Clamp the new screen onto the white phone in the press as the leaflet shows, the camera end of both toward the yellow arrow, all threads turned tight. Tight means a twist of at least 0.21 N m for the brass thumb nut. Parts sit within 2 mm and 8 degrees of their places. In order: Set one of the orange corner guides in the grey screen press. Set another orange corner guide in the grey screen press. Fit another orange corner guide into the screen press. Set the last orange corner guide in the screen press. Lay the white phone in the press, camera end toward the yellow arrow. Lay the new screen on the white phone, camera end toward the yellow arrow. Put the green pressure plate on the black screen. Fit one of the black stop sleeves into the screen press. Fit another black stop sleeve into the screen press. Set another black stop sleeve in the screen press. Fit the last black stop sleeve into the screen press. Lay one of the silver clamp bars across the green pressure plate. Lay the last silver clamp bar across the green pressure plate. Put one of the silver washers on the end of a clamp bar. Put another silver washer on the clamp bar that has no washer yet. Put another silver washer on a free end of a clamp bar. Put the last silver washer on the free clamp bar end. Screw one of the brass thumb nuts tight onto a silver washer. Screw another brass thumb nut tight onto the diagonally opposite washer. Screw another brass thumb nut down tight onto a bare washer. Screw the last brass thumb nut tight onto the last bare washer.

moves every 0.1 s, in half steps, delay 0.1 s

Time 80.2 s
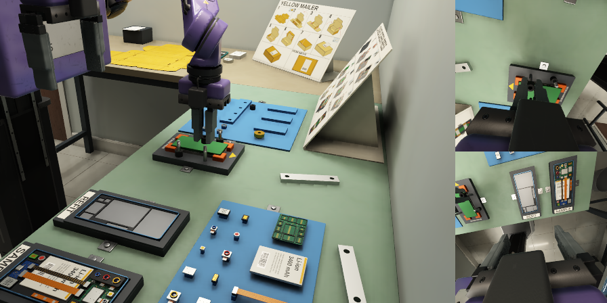C528 R444542382500600500466500406094e368497348 L490587428500600500405500533017e470491498

L499514503
L500518500
L500514500
L500508500
hold
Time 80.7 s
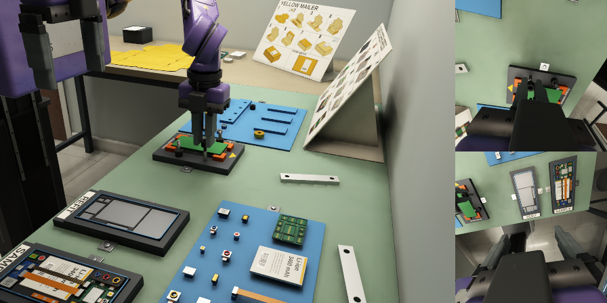C528 R444542382500600500466500406094e368497348 L490590429500600501405500532017e470492498

hold
hold
L500520500
L500538500
L500548500
L500544500
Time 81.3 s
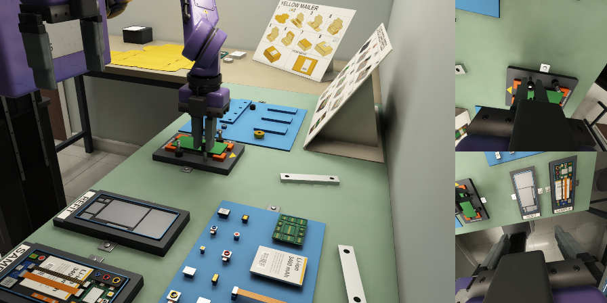C528 R444542382500600500466500406094e368497348 L490593429500600501405500533017e471493497

L500542500498500501500
hold
hold
hold
hold
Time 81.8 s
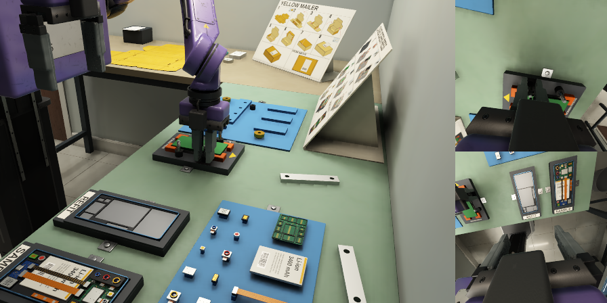C528 R445542382500600500466500406094e368497348 L490599428500600500405500532017e471496495

hold
L501500502500500500511
hold
hold
hold
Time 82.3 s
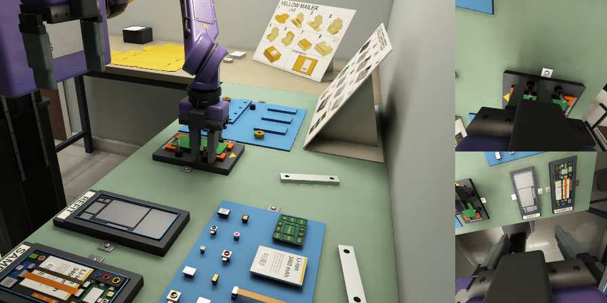C528 R444542382500600500466500406094e368497348 L490599429500600500405500532028e471496495

hold
hold
L500474500
L502450506
L511436530e501462542
L521442561e508458566
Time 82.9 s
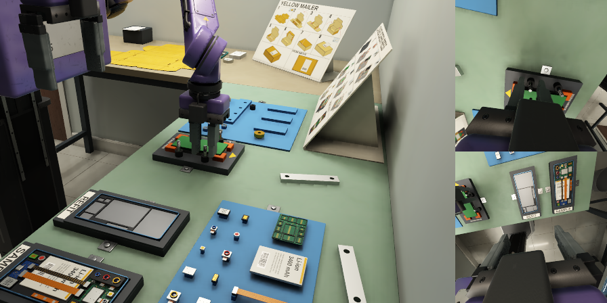C528 R445542382500600500466500406094e368497348 L491594429500600500405501532028e471494497

L535460598e514458589
L546480626e517464602
L550494644e516472611
L552500649e514480617
L552500649e508488617
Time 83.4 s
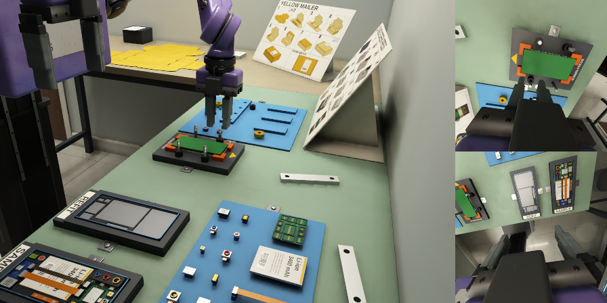C528 R445542382500600500466500406094e368497348 L499587452501600499405501532028e473486515

L552500649e502494617
L553500651e497500617
L553500651e491506617
L553500651e485512613
L553502651e482518610
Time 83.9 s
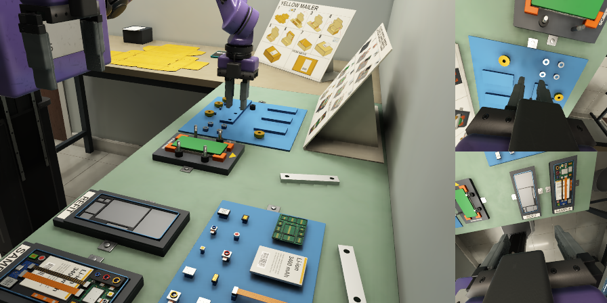C528 R444542382500600500466500406094e368497348 L510587483500600499405501532028e474484540

L553502651e478522605
L552504649e475526597
L549512642e476532584
L543522625e483536568
L531536589e495534543
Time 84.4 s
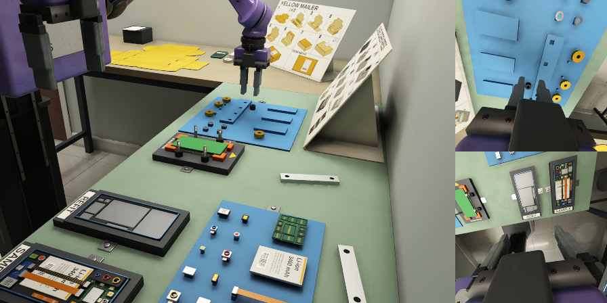C528 R444542382500600500466500406094e368497348 L520588514500600499405501533028e469489562

L518546553
L509538524
hold
hold
hold
